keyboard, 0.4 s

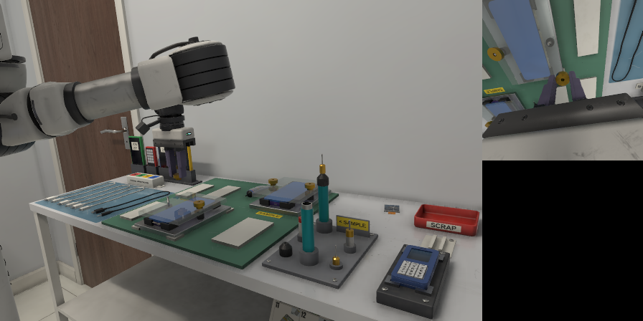R -189 211 896, 0 100 1, -83 -1 56, 25. Base. Camera 1169, -2 21 98, 100 8 0

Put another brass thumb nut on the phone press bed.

> a18 f9 s48 x25
